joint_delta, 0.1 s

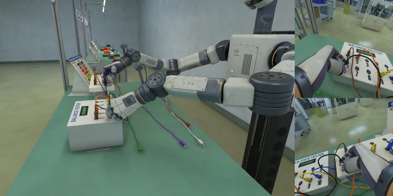R joints 59 39 -40 77 51 -55 71, 764 -249 180, 35 65 -68, 86 -51 -4, 0, tips 16 36 124, 17 59 125, 7 43 67, -10 41 60, -21 40 54. L joints 80 32 -87 80 39 -44 114, 757 81 130, 36 -63 -69, -87 -49 0, 2, tips 17 -35 124, 16 -60 126, 7 -45 63, -10 -43 56, -22 -42 51. Torso joints 689. Camera 781 760 421, -22 -92 -33, -97 24 0

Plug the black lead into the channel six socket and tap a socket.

R518555496548536463484512t499491501i498507500m499501507r500500502l500499503 L535535495561530449475506t500506500i499495499m500501504r500502503l500502503
